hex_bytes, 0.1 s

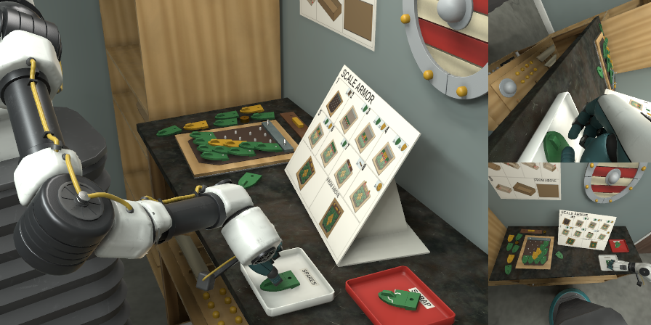R 22 719 985, 45 86 24, -40 -4 92, 3, tips 18 34 106, 18 60 108, 7 43 74, -10 41 66, -21 40 59. Base. Camera 748, -2 44 90, 100 4 0

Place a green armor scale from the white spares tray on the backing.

7FF801809800800800F8E800800800800800800800800800800800800800800800800800800
